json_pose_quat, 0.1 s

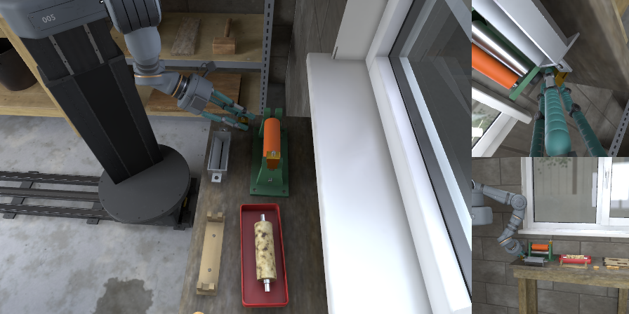R 392 320 40, 52 65 -55, -35 -43 -83, 30. Camera 885 -26 702, -49 30 -82, 56 83 -2
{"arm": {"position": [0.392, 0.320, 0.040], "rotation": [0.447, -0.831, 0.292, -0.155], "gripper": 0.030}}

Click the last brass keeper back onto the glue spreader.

{"arm": {"gripper": 0.000}}
